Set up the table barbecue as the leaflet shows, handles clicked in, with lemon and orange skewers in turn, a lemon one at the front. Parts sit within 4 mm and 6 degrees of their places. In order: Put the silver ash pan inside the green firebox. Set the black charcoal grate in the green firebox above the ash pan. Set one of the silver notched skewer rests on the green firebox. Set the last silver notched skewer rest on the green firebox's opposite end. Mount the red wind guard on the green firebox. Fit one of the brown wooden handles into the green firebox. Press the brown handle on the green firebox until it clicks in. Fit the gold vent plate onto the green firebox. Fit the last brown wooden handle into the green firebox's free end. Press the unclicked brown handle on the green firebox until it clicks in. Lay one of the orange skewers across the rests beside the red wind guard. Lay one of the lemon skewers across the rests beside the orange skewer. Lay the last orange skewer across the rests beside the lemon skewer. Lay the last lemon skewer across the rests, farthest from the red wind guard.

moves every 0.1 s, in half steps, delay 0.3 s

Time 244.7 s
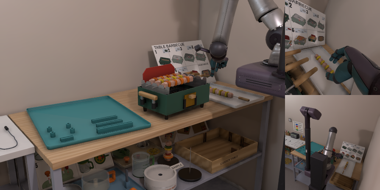C516 R591587651496591540544465583037t515521624i524572625m506573625r490540566l479539560e597463597

R546536560508536526500
R545542562508536526500
R541550560509534524500
R536566552507530523500
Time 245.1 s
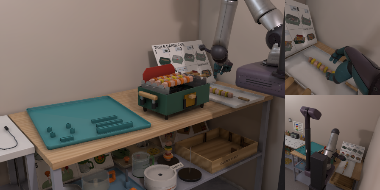C516 R600593662491589545569473567037t515521624i524572625m506573625r490540566l479539560e598470608

R530578544508526519500e499578572
R521572527504518512500e495570558
R512554512
R503530502501502503500
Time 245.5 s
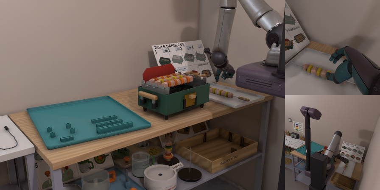C516 R606604672488585552584481551037t515521624i524572625m506573625r490540566l479539560e598481620

hold
R501502498
hold
hold
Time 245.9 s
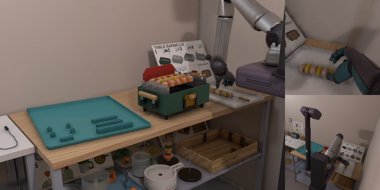C516 R607611674488584553586482547037t515521624i524572625m506573625r490540566l479539560e597487625

hold
hold
R501500498
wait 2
R499508497
R499518497500498500500
R499532497
R499540497
R501540498
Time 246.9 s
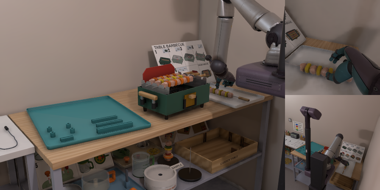C516 R607612674488584553586482548037t515521624i524572625m506573625r490540566l479539560e597488625

R501532498
R501518498
R501508498
hold
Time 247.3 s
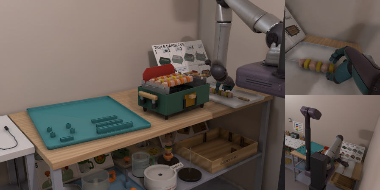C516 R607618674488584553586482548037t515521624i524572625m506573625r490540566l479539560e595494628

Rt500505500i500496500m500495500
R500500500502500501500
Rt500505500i500496500m500495500
Rt500504500i500501500m500500499
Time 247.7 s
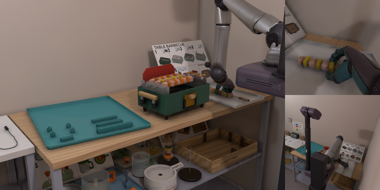C516 R607620674488584553586482548036t515521624i524572625m506573625r490540566l479539560e594496629

Rt500500499i499500500m500498499
Rt500506498i499496499m500495498l500500499
Rt501513497i499492499m500491498r500500497l501500497
Rt502518495i500491498m500489497
R501500498r500500497
Ri499492498r500500497l501500497
